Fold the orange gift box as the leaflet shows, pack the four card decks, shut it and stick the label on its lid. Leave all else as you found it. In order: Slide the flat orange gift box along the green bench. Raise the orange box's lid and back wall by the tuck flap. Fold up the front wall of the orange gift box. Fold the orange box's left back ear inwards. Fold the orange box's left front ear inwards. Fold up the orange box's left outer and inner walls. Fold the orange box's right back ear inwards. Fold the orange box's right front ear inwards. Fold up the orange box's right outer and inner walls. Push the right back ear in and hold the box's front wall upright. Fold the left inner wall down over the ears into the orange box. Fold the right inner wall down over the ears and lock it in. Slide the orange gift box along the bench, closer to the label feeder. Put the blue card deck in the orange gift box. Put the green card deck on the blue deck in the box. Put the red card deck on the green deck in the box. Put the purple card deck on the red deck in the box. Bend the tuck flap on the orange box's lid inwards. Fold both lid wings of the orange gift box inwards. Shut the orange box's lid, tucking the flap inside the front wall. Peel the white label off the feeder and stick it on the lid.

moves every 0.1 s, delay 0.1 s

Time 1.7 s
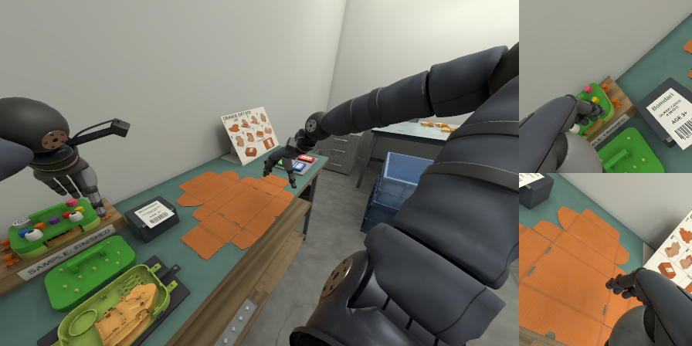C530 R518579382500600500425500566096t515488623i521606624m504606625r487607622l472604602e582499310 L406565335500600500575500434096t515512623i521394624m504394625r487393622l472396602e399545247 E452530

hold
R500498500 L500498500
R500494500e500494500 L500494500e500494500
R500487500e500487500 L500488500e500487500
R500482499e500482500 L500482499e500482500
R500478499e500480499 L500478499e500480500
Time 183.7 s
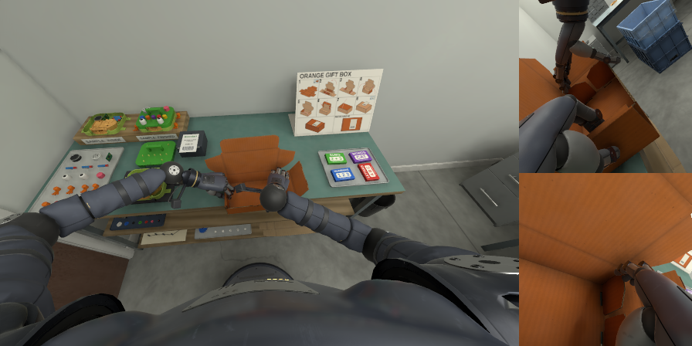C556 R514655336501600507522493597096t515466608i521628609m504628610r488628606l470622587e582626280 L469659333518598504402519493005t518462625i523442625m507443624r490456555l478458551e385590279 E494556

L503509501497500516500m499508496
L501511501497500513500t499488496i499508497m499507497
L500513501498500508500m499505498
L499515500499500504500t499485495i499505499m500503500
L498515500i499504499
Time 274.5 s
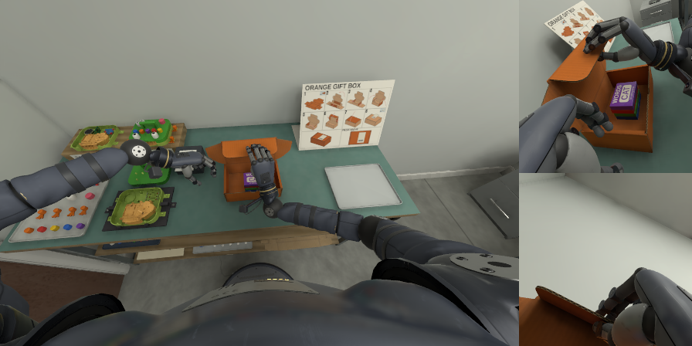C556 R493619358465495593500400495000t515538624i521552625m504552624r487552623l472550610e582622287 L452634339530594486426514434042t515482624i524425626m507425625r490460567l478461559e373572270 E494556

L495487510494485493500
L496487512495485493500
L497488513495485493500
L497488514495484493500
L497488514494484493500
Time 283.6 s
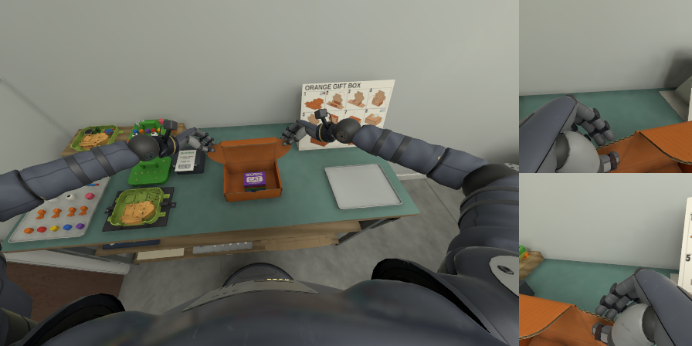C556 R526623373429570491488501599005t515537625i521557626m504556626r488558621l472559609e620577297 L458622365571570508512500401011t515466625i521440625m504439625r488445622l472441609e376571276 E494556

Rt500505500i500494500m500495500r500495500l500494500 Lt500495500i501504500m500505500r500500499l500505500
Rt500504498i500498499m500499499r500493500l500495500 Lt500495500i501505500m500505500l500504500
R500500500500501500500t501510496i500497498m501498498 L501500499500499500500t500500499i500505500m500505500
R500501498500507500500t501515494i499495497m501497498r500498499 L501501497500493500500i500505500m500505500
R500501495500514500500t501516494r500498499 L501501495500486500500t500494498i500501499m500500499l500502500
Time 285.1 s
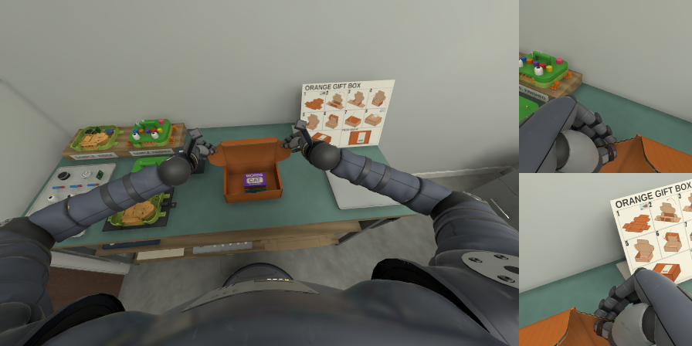C556 R525623368439570538553500585000t515539624i521552625m504554625r487554622l472551609e612597292 L459622361551569551571500429000t515459624i521446625m503445626r487443622l472449609e385593275 E494556

R492500492500517500500 L509501494500482500500e525515517
R490501491499516500500 L511501494500483500500
R487501492499516500500 L514501495499484500500
R485501493500516500500 L517501496499485500500
R483501495500514500500 L517501498500486500500
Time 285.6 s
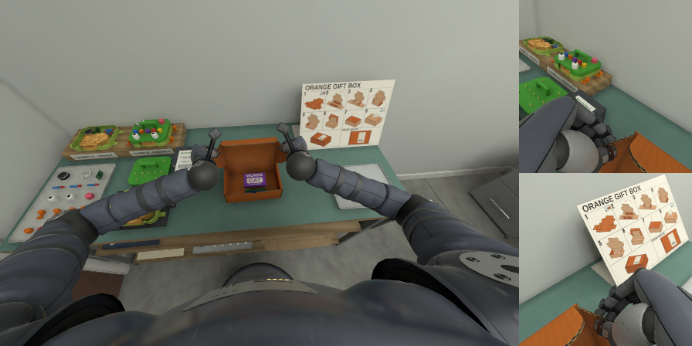C556 R522623365455570555578500563000t515540624i521554626m504553625r488552622l472551609e598607296 L463622358531569565590500457000t515459624i521445626m503445626r488446622l472449609e399602283 E494556

R483501495500512500500t502513495i499491496 L516502499501488500500i499509496m501505497
R489505489506507501500t501512496i499491497m500497499r500499500e485509500 L513506492506493500500
R495510482513501501500e504509487 L508510484512498501500e507519484
R498514477516499502500e509514475 L506514479516501502500t499488496i500510497m500503499r500499500e502524472
R499518477517498502500e508518467 L505518478517502503500e500523468
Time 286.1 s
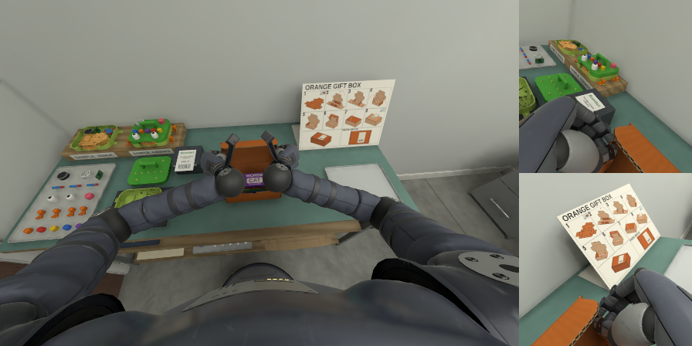C556 R518624359466559573589495546000t517541624i521557626m504553625r488549621l472551609e588616292 L468624353517560579597505475000t516458624i520443626m504446625r488449620l472449609e412613281 E494556

R499521479517497501500e508519462 L505521480517503503500e500523465
R499524480517496500500t499511496i500489496e508515465 L504524481517503503500e500522462
R500526482516496500500 L503526483516504503500e501518464
R500527485515496500500 L502527486515504504500e501514468
R500527488513496500500 L502526489513504504500e503511473
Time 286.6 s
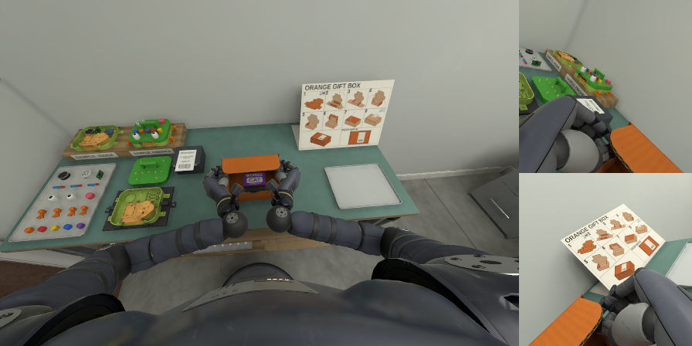C556 R520633349462531587588482544000t517541624i522557626m504553625r488549621l472551609e592622277 L469633342517531594596518477000t517458624i521442626m504446625r488448620l472449609e412624263 E494556

R499524491510496499500 L502524491510503503500t498489495r500499500e505509478
R498516495505497499500 L503515495505503502500e504506488
hold
Rt498511495
hold
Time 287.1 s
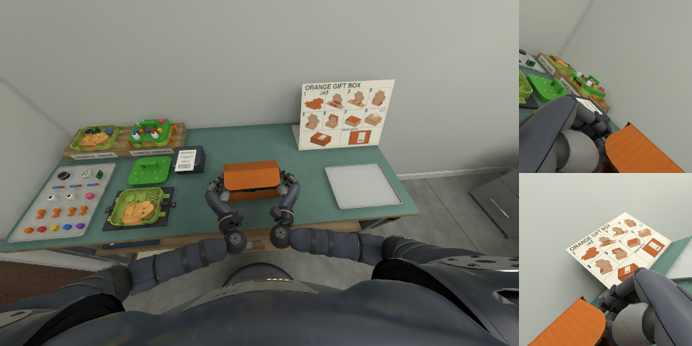C556 R521639345460518590587477544000t517541624i522556626m504553625r488549621l472551609e593623274 L469639338519518597594524477000t516458624i521442626m504446625r488447620l472449609e413626256 E494556

Rt498509497i499492497m500498499
Rt500503499i500497499m500499499
R498504500t500499500i500501500m500501500r500501500l500501500
Rt500498500i500502500m500502500r500503500l500503500
R498503501t500497500i500503500m500503500r500504500l500504500 Lt498489496i499511496
Rt500496500i500503500m500504500r500505500l500505500
Rt499488500i500511499m500509500r500510500l500514500
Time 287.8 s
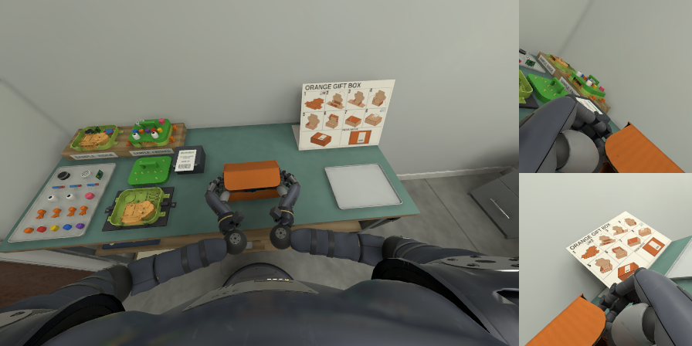C556 R520640344459519589586477545006t517538624i522561626m503556625r488552621l473554609e593623274 L470639338519519596594524477000t516459624i521443626m504446625r488447620l472449609e413626256 E494556

Rt499481500i500517498m501519499r500521501l499521500
Rt499476500i499525498m501520500r500524501l500522501 L502503501t497488496i500512496
Rt499474500i499524499m500522500r500526501l500524499
Rt500474500i499523500m500522501r500528500l500524495 Li499510496m500502499
Rt500477499i500516500m500525500r500525500l500521493
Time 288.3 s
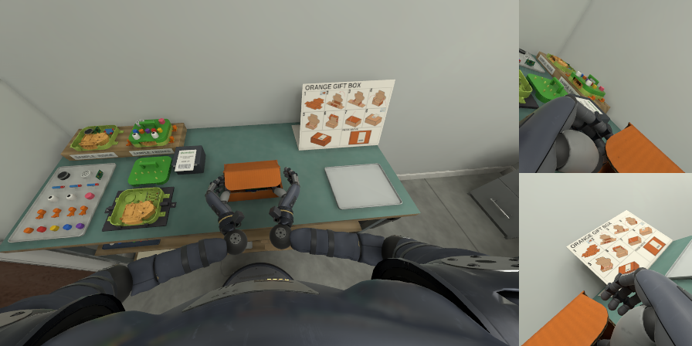C556 R520640345459520589586476545064t515508625i521591625m504583626r488584622l472586610e593623274 L470639338519519596594524477000t516459625i522444626m504447625r488447620l472449609e413626256 E494556

Rm500520499r500518499l500514494
R500500500t500493498i500504500m500511499 Lt497487495i499511496
Ri500503499l500503498
hold
Rt500499500i500501500
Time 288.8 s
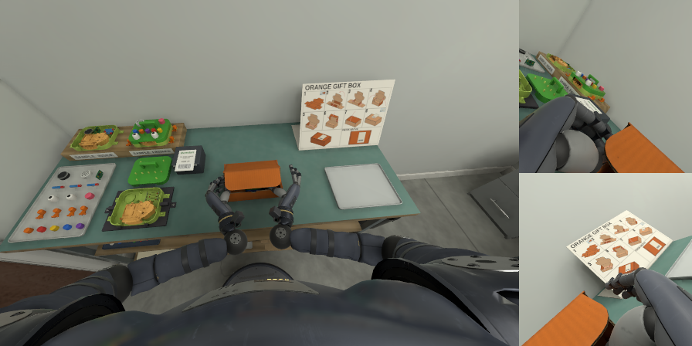C556 R520640345459520589586476545096t515489623i521605624m504606625r488607622l472603603e593623274 L470639338519519596594524477000t515459625i521443626m504447625r488447620l472449609e413626256 E494556

hold
hold
hold
hold
R502499497
R504498492
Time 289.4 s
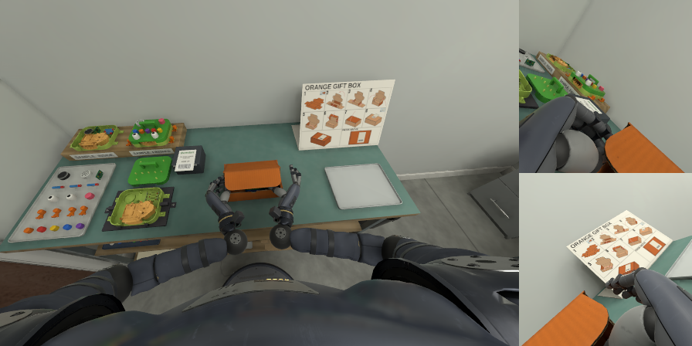C556 R520640345459520589586476545096t515488623i521606624m504606625r488607622l473602603e593623274 L470639338519519596594524477000t515459625i521443626m504447625r488447620l472449609e413626256 E494556

R509496483497497499500
R514493476494493498500
R519491480492490498500
R522490489490488498500 Lt497488495m501501500
R522490500488486497500
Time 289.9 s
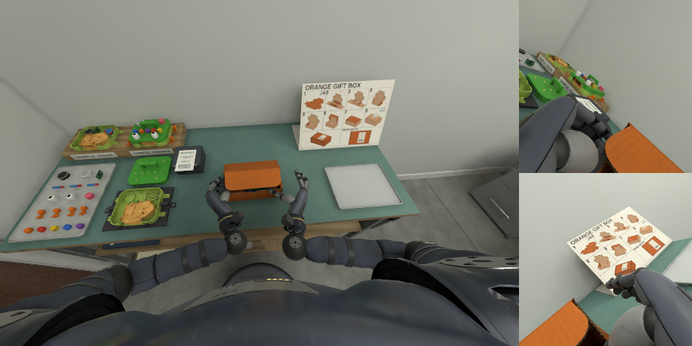C556 R527637335450530581579479557096t515488623i521606624m504606625r488607622l473602603e610613270 L470639338519519596594524477000t515459625i521443626m504447625r488447620l472449609e413626256 E494556

R521490507488486497500e540454508
R519490511488487497500
R517491512488487497500
R514492513488486497500
R511493514488486497500
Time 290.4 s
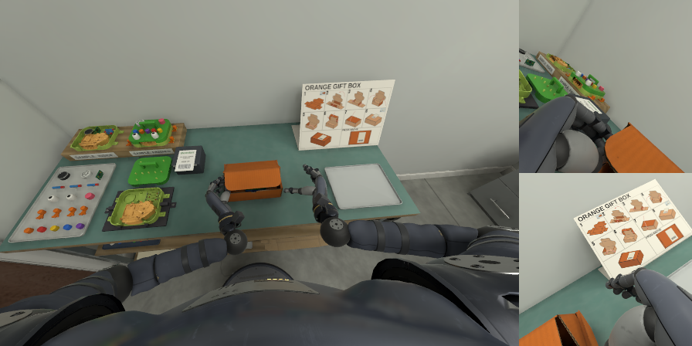C556 R537633338434550556560491579096t515488623i521606624m504606625r488607622l473602603e628589272 L470639338519519596594524477000t515459624i521444626m505447625r488447620l472449609e413626256 E494556

R506495515488487497500
R501496517488487497500
R496497519488486497500
R492499521488486497500
R487500522488487497500
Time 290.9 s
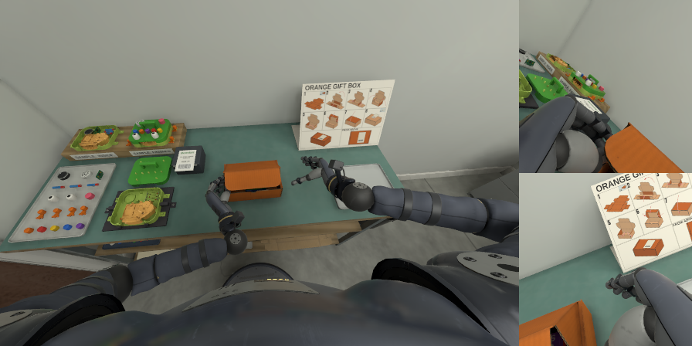C556 R537631346426563524537508592096t515488623i521606624m504606625r488607622l473602603e631576278 L470639338519519596594524477000t515459624i521444626m505447625r488447620l472449609e413626256 E494556

R484501522487487497500
R483501522487487497500
R482501523488486497500e482487537
R482502523488486497500
R483502523488487497500
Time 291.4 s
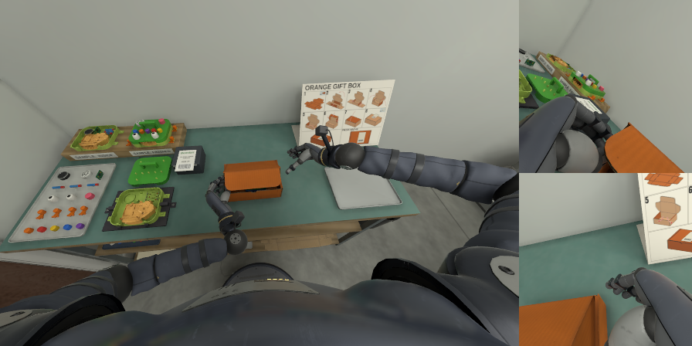C556 R528632358428568490514529595096t515488623i521606624m504606625r488607622l473602603e622571297 L470639338519519596594524477000t515459624i521444626m505447625r488447620l472449609e413626256 E494556

R482502522488487497500
R481502522488486496500
R480503520488486497500
R478505518488486497500
R475510513488486497500
